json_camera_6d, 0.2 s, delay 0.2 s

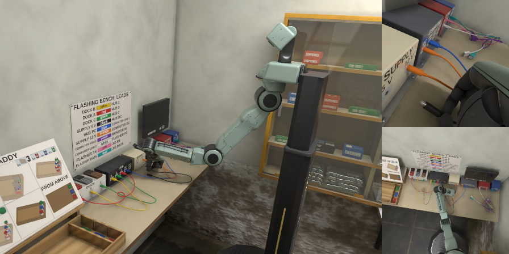R -241 262 1725, -28 86 42, 50 -24 83, 0, tips 22 46 129, 25 63 131, 8 52 82, -14 50 72. Base. Camera 817, 7 -95 -31
{"arm": {"position": [-0.241, 0.262, 1.725], "rotation": [-0.820, -0.443, 0.363, 0.498, -0.240, 0.833], "gripper": 0.000, "thumb": [0.022, 0.046, 0.129], "index": [0.025, 0.063, 0.131], "middle": [0.008, 0.052, 0.082], "ring": [-0.014, 0.050, 0.072]}, "base": [0.000, 0.000, 0.000]}

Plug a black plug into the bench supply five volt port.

{"arm": {"position": [-0.241, 0.274, 1.731], "rotation": [-0.825, -0.412, 0.387, 0.505, -0.231, 0.832], "gripper": 0.000, "thumb": [0.022, 0.050, 0.127], "index": [0.025, 0.060, 0.129], "middle": [0.008, 0.052, 0.081], "ring": [-0.014, 0.050, 0.072]}, "base": [0.000, 0.000, 0.000]}
